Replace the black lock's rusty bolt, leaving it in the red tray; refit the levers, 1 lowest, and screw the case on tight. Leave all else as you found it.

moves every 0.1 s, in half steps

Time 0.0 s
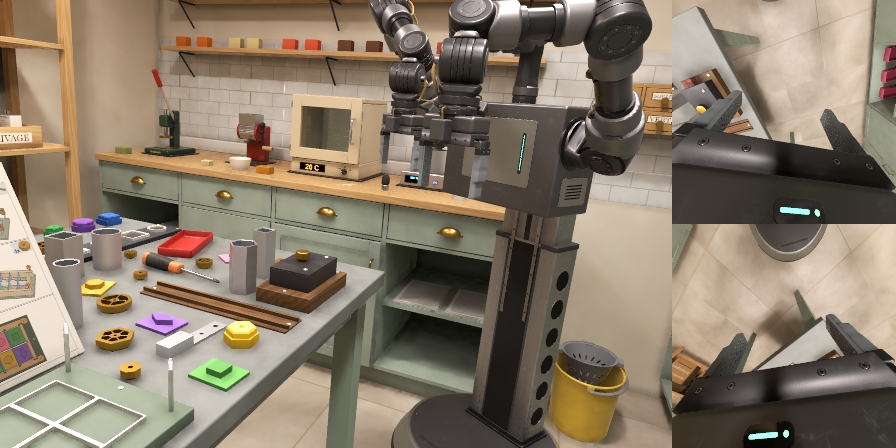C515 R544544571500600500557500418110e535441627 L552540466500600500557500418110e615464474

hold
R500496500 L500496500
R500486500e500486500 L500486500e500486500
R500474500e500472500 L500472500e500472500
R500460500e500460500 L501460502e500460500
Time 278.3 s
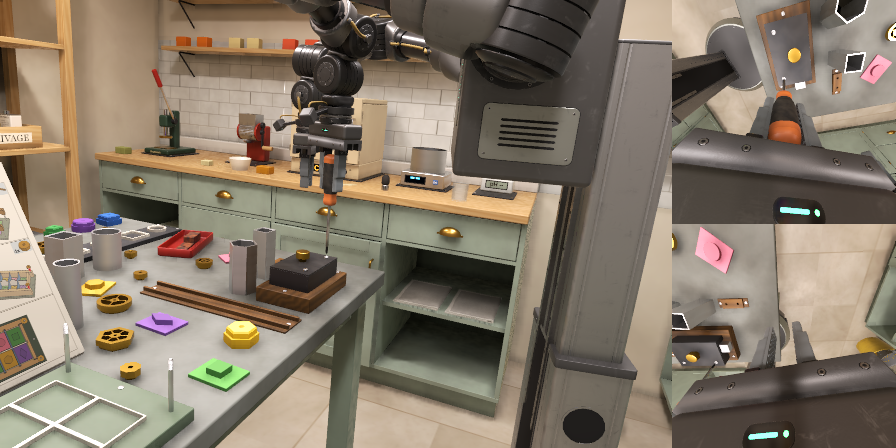C515 R486558558500600500522500598024e526463596 L501549497500600500428500569029e477457445

L502498499500380500500e500500500
L502500499500380500500e500500500
L500506500500382500500
L503512501500390500500
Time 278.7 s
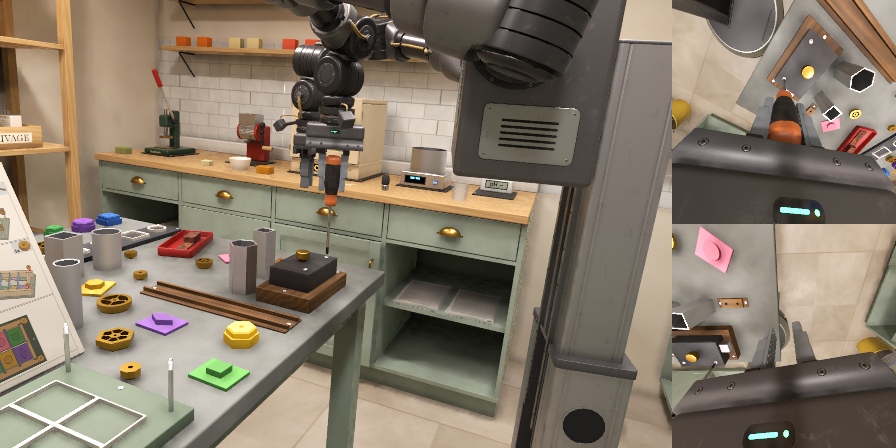C515 R486558558500600500522500598024e526463596 L502549497500600500400500492029e477458445

L500516500500428500500
L499516498500478500500
L500510500500542500500
L502508499500592500500
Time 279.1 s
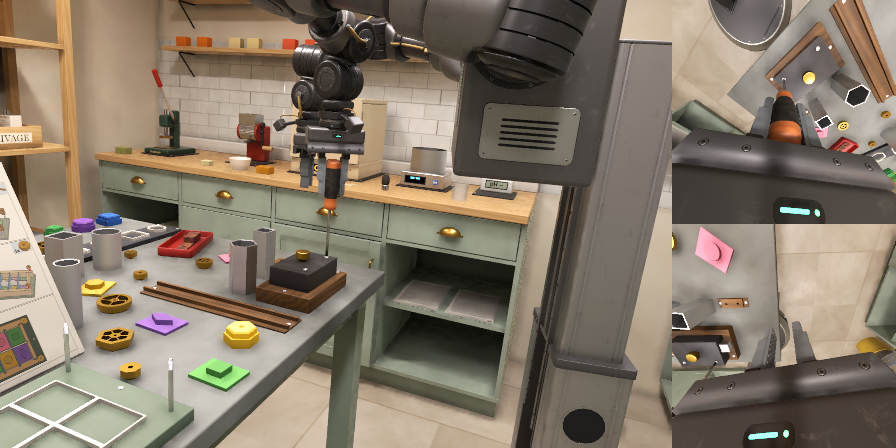C515 R486558558500600500522500598024e526463596 L501551497500600500400500491029e476461446

L499510498500616500500
L499510498499622498500
L499510498499624498500
L500510500500622500500e511478506
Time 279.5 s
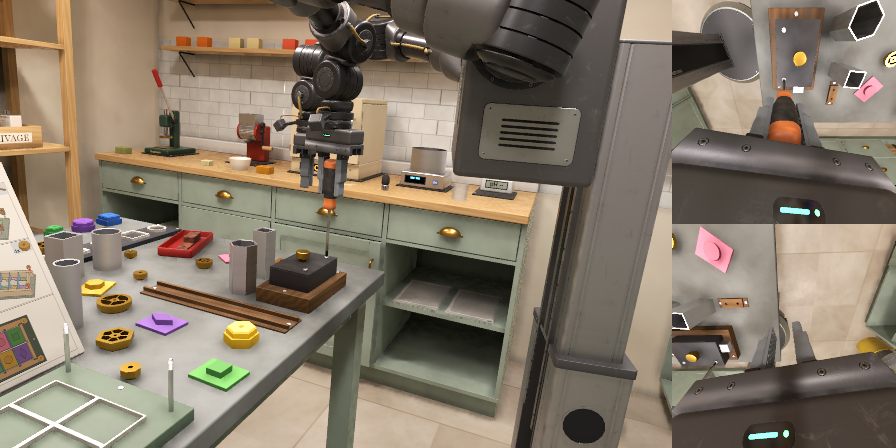C515 R486558558500600500522500598024e526463596 L501551497500600500427500569029e477457446

L500510500500622500500e514476507
L500510500500624500500e514476507
L500510500500624500500e514478507
L500510500500622500500e515480509
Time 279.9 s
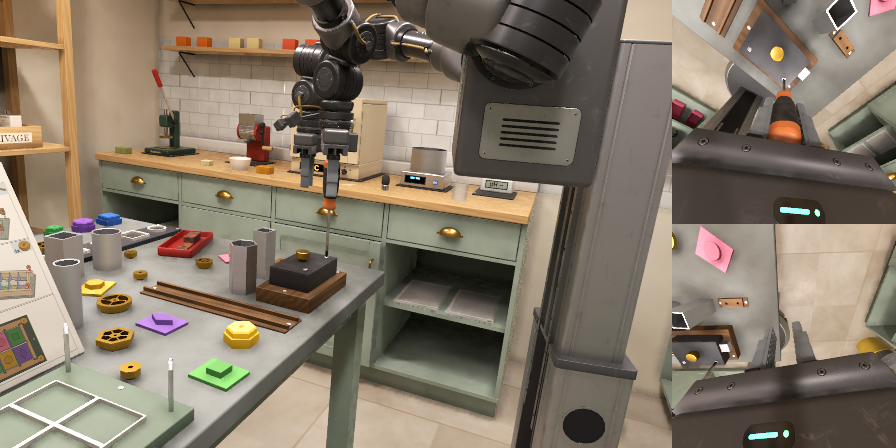C515 R486558558500600500522500598024e526463596 L501551497500600500504500600029e480451447

L500510500500622500500e516480508
L500510500500622500500e516480508
L500510500500624500500e515484509
L500510500500624500500e504498505
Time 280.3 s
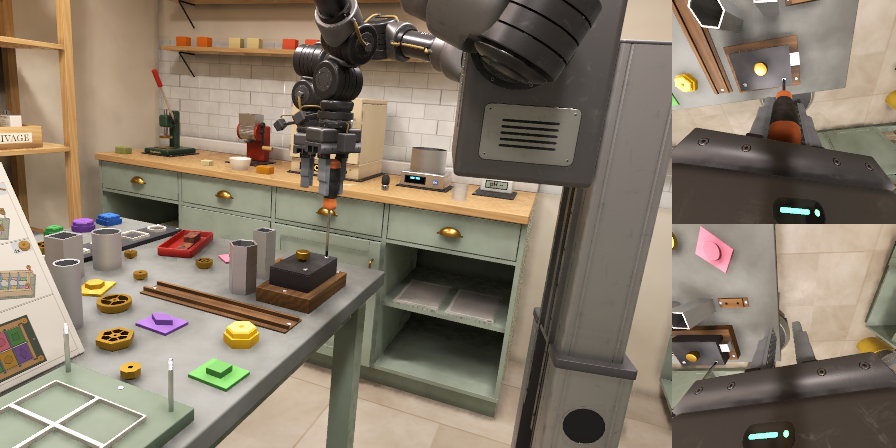C515 R486558558500600500522500598024e526463596 L501551497500600500578500562029e483447448

L500510500500624500500e502502504
L500510500500622500500e496510502
L500510500502624499500e499506503
L500510500502626499500e496510500
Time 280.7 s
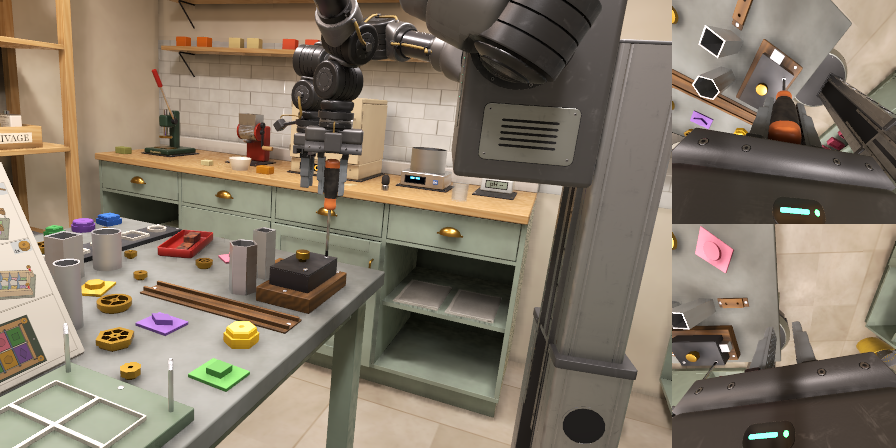C515 R486558558500600500522500598024e526463596 L501551497500600500599500483029e483447448

L500510500500628500500e502502504
L500510500500620500500e504502505
L500510500500580500500
L500510500500538500500
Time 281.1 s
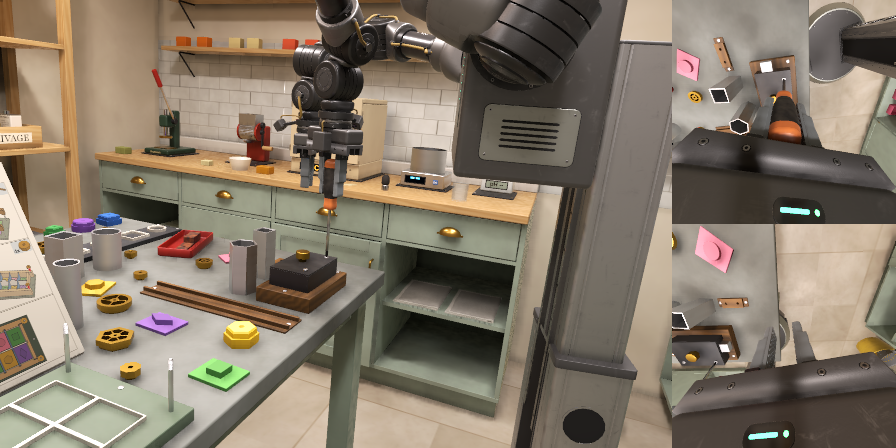C515 R486558558500600500522500598024e527464596 L501551497500600500570500429029e484446448

hold
hold
R498500494498504496532 L500504500
R495496489499510492500 L499496498500506500500
